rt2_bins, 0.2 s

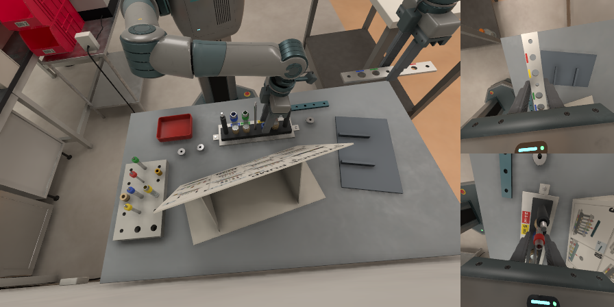R 607 28 50, -5 -18 -98, 97 -25 0, 36. L 671 359 206, -1 0 -100, 97 -25 -1, 36. Camera 992 -161 659, -47 6 -88, 32 94 -10

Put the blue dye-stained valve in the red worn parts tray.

0 128 128 128 128 128 128 183 128 128 128 128 128 128 255
